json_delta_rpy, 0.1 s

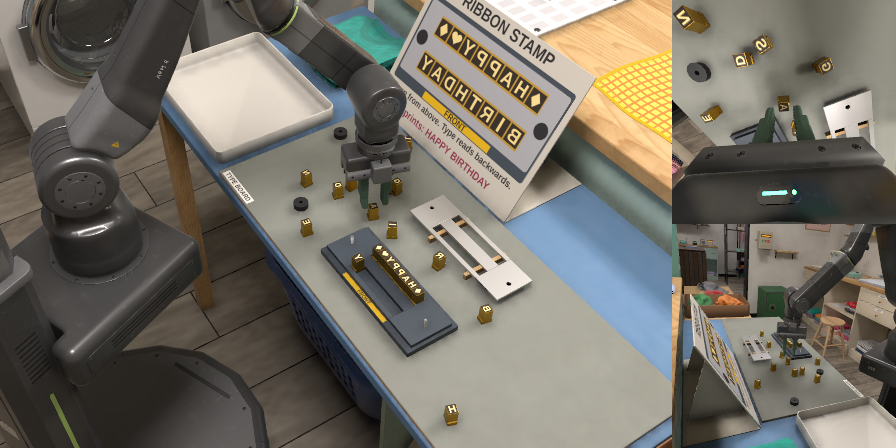R 415 -322 61, 0 0 -100, 74 -67 0, 26. Base. Camera -471 -849 1072, 57 39 -72, 56 -83 -1

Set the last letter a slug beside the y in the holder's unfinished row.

{"arm": {"position": {"x": 0.1, "y": -0.1, "z": -5.0}}}
